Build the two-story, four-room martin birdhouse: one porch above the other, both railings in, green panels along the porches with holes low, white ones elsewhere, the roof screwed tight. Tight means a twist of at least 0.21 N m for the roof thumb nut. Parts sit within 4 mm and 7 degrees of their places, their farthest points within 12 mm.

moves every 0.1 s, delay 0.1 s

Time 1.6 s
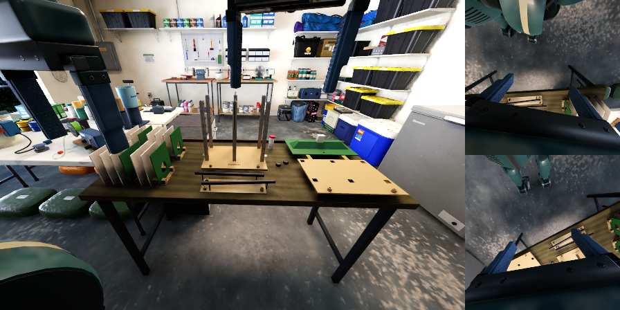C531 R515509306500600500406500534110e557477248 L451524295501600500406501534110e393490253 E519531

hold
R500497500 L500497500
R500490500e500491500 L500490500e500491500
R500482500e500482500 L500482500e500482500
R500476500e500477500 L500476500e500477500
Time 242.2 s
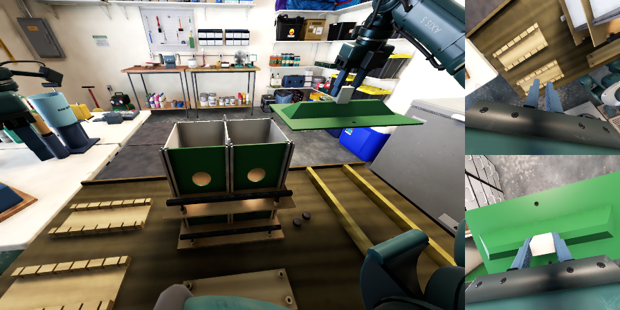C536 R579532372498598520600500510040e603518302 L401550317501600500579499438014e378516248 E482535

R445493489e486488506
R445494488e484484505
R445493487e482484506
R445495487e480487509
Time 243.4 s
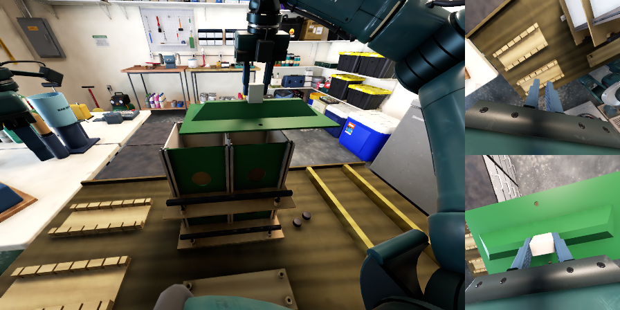C536 R510529357499598520600500510040e570504313 L401550316501600500578499438014e378516248 E482535

R455501490
R471508493
R486514497e494501502
R497511500
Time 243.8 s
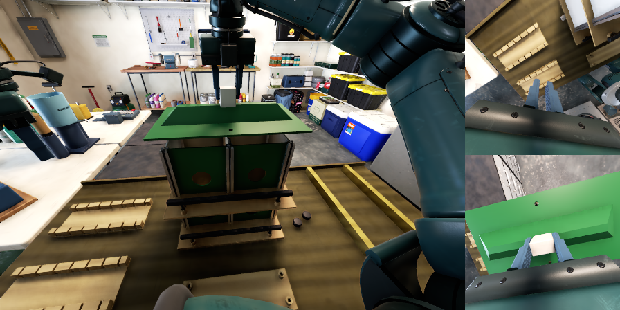C536 R496532355498598520600500510040e561503315 L401550317501600500578499438014e378516248 E482535

R500504500
hold
hold
R501501500
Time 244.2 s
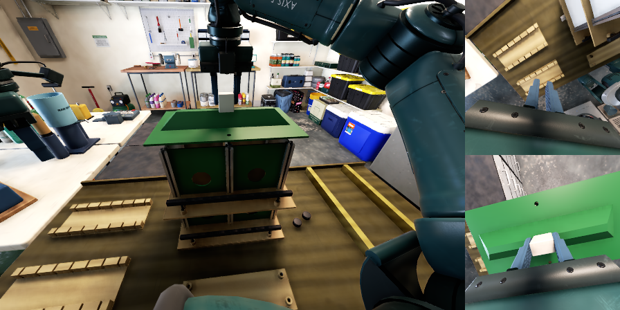C536 R496533355498598520600500510040e561504315 L401550317501600500578499438014e378516248 E482535

R501502501
R500504501
R500505500
R500505499
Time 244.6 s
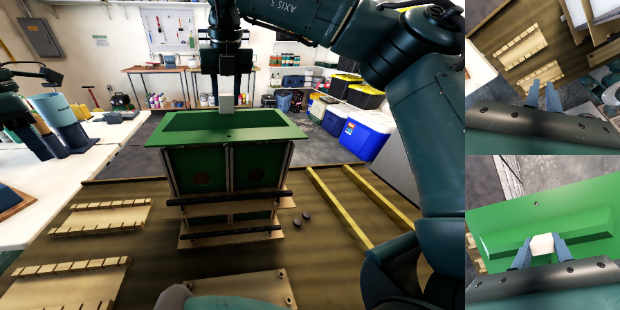C536 R496535355498598520600500510040e562504315 L401550316501600500578499438014e378516248 E482535

R500505500
R500505500
R500506500
R500507500
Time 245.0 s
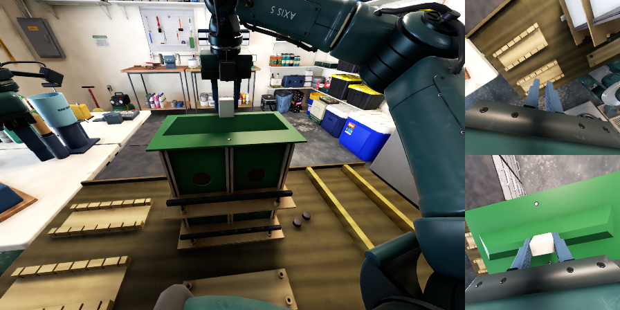C536 R496538355498598520600500510040e563505315 L401550316501600500578499438014e378516248 E482535

R500508499
R500505499
hold
hold
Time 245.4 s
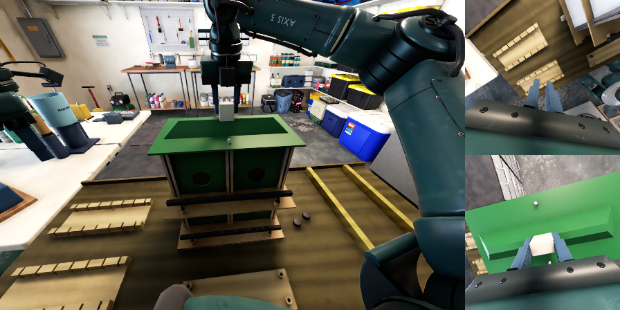C536 R496540355498598520600500510040e563506316 L401550317501600500578499438014e378516248 E482535

R500501500500500500511
hold
hold
hold
hold
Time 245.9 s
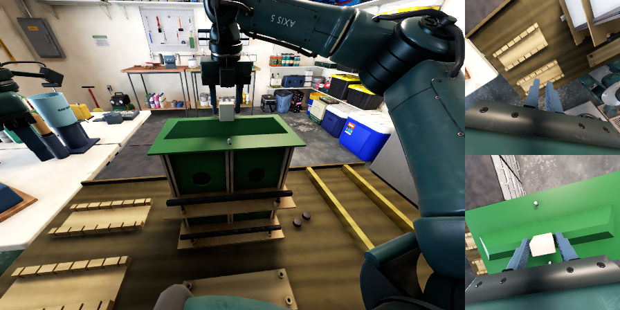C536 R496540355498598520600500510051e563506316 L401550317501600500578499438014e378516248 E482535

hold
R500488500
R501476500500500500497
R504470499500501500500
R510473498499503500500
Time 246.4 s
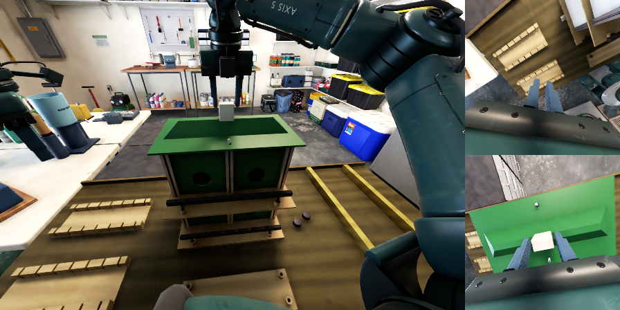C536 R497532355498598520600500509048e562503314 L401550317501600500578499438014e378516248 E482535

R524484496498507500500
R539497493497511500500e531493488
R549506491497514500500e542496486
R553508489496515500500e544504487
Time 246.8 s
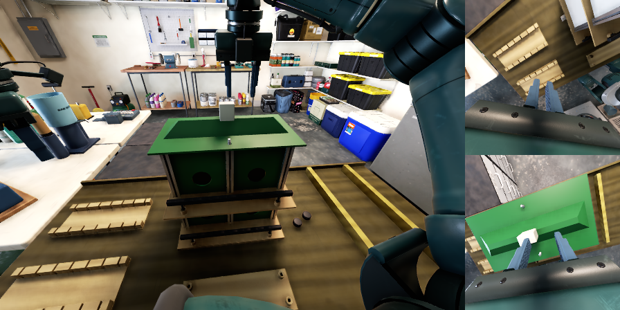C536 R511529352501599517600500495048e572501310 L401550316501600500578499438014e378516248 E482535

R553511489496515500500e544510488
R552513490496515501500e543507483
R552515490496516501500e541509481
R552516489496516501500e539515482
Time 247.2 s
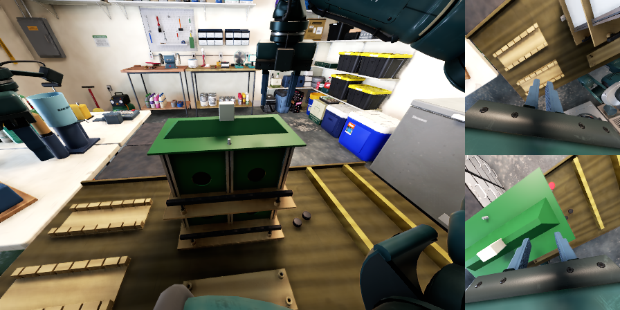C536 R533534347502599511596501473048e591505303 L401550317501600500578499438014e378516248 E482535

R551518490496515501500e537520483
R548520491496514501500
R543529492496512501500
R536538493497510501500
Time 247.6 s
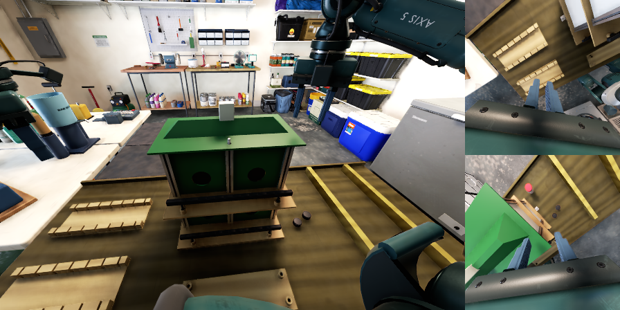C536 R553544343502600505589501454048e606514296 L401549317501600500578499438014e378516248 E482535

R527546495498508500500
R520549496499506500500
R516551496499505500500
R514552497499504500500
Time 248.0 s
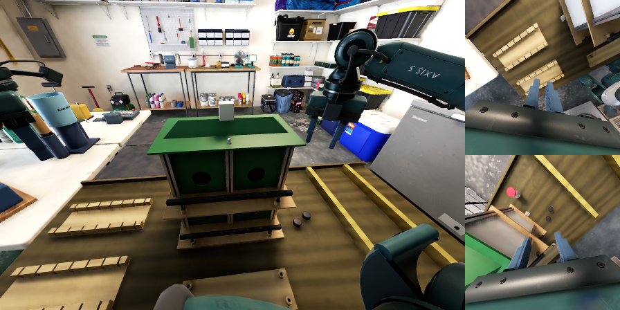C536 R562564341501600502584500445048e615527290 L401549316501600500578499438014e378516248 E482535

R512553498499503500500
R510553498499503501500
R509553498499503501500
R509553498500503500500
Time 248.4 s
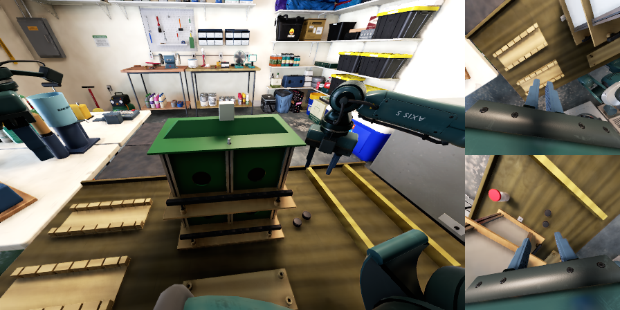C536 R567586340501600501581500442048e619536287 L401549317501600500578499438014e378516248 E482535

R509553499500502500500
R508553499500502501500
R509554498500502501500
R509553498500503500500
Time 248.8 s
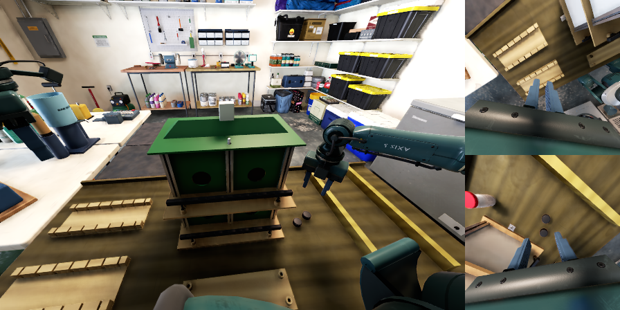C536 R570609339500600500579500439048e620541285 L401549316501600500578499438014e378516248 E482535

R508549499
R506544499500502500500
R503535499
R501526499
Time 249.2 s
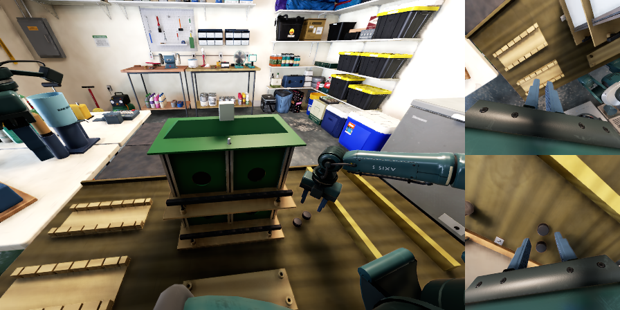C536 R573628338500600500577500437048e619543287 L401549316501600500578499438014e378516248 E482535

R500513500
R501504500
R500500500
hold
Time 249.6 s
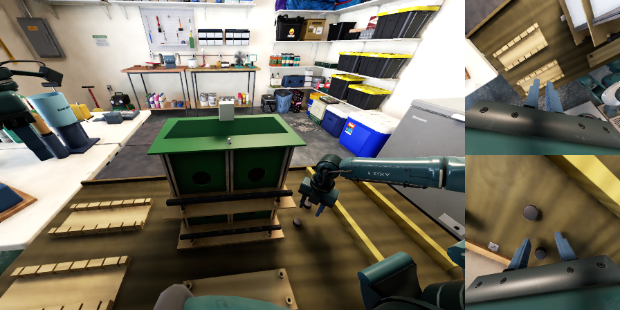C536 R573631338500600500577500437048e618544288 L401549317501600500578499438014e378516248 E482535

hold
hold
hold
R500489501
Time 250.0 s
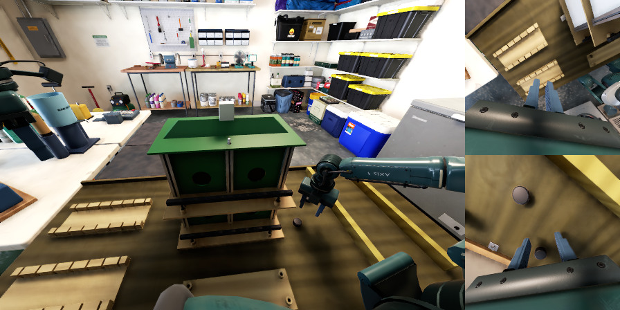C536 R573631338500600500577500437048e618544289 L401549317501600500578499438014e378516248 E482535

R501480503500499500500
R504481510500497501500
R509490518500493500500
R514498530499489500500
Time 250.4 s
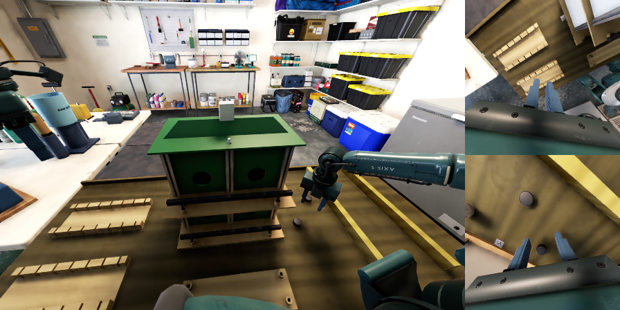C536 R575625342500600500580500440048e619543288 L401549317501600500578499438014e378516248 E482535

R518503538499486500500
R517506537500486500500
R514508529501489500500
R508513516501493500500
